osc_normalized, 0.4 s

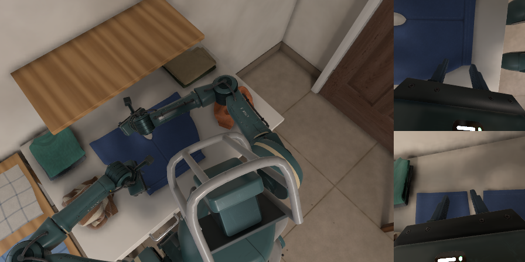R 588 -38 870, 67 3 -74, 6 -100 1, 50. L 347 69 865, 0 -26 -96, -95 31 -8, 50. Base. Camera 7 129 1891, 31 -30 -90, -68 -73 1

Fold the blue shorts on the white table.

[0.124, 0.438, -0.142, 0.005, 0.015, 0.080, 0.20, -0.039, 0.008, -0.157, -0.060, 0.078, 0.251, 0.20, 0.000, 0.000, 0.000]
